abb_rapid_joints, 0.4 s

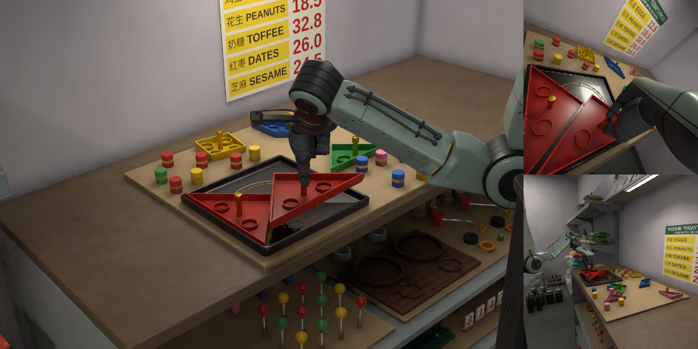R joints -80 5 115 -42 -108 65, 280 394 111, 5 0 -100, 100 -5 5, 3, tips 20 40 149, 22 70 150, 8 53 78, -13 51 69. Torso joints 745. Base. Camera -898 451 726, 89 2 -46, 0 -100 -4
MoveAbsJ [-80.4,4.7,115.1,-42.3,-108.2,65.5], vmax, fine, tool0;
g_MoveTo 2.7;
Set_thumb [19.6,39.9,149.0];
Set_index [21.8,70.1,150.2];
Set_middle [8.3,53.2,77.8];
Set_ring [-13.5,50.6,69.1];
Set_torso [745.1];
Set_base [0.0,0.0,0.0];

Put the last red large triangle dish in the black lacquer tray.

MoveAbsJ [-81.6,4.5,113.3,-41.9,-108.3,67.9], vmax, fine, tool0;
g_MoveTo 0.0;
Set_thumb [20.8,46.9,147.4];
Set_index [22.7,63.4,148.3];
Set_middle [8.3,52.8,78.3];
Set_ring [-13.5,50.7,69.0];
